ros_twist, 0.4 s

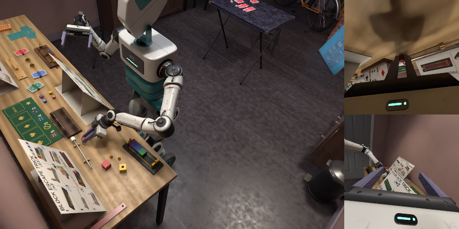R 339 -266 370, 57 82 -7, 82 -56 13, 128. L 545 69 27, 59 -38 -71, 54 84 0, 21. Base. Camera 776 916 1192, -48 -44 -76, -74 67 8

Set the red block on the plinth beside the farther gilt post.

right_twist: {linear: {x: 0.000, y: 0.000, z: 0.000}, angular: {x: 0.00, y: 0.00, z: 0.00}}
right_gripper: {position: 0.128}
left_twist: {linear: {x: -0.001, y: 0.000, z: 0.163}, angular: {x: 0.00, y: 0.00, z: 0.00}}
left_gripper: {position: 0.000}
cmd_vel: {linear: {x: 0.000, y: 0.000}, angular: {z: 0.000}}
